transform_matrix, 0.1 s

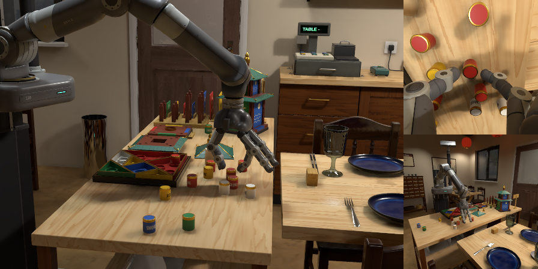R 692 283 50, 0 0 -100, 98 21 0, 36, tips 0 -31 175, 30 125 157, 0 28 178, -30 124 157. Base. Camera 1417 -949 515, -54 80 -25, 83 56 2
matrix: -0.210 0.978 0.003 0.692 0.978 0.210 0.000 0.283 -0.001 0.003 -1.000 0.050; gripper: 0.036; thumb: 0.000 -0.031 0.175; index: 0.030 0.125 0.157; middle: 0.000 0.028 0.178; ring: -0.030 0.124 0.157
base: 0.000 0.000 0.000

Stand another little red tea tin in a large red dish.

matrix: -0.210 0.978 0.005 0.692 0.978 0.210 0.001 0.284 0.000 0.005 -1.000 0.044; gripper: 0.029; thumb: 0.000 -0.027 0.175; middle: 0.000 0.024 0.178; ring: -0.030 0.125 0.157
